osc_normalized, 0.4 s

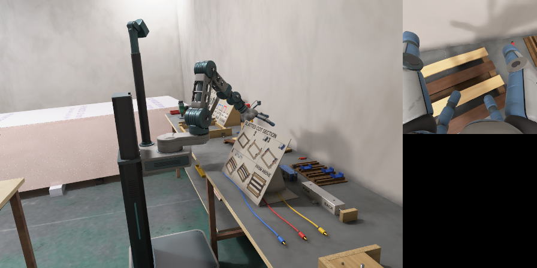R 641 78 144, 61 -15 -78, -69 -58 -43, 158, tips 0 -119 142, 93 0 158, 0 58 158, -41 0 157. Base. Camera -111 -1542 597, 22 94 -25, 97 -24 -7

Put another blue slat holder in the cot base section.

[0.178, -0.639, 0.010, -0.079, -0.078, -0.509, -0.97, 0.000, 0.000, 0.000, 0.000, 0.000, 0.000, 0.000, 0.000, 0.000, 0.000, 0.000, 0.000, 0.000, 0.000, 0.000]
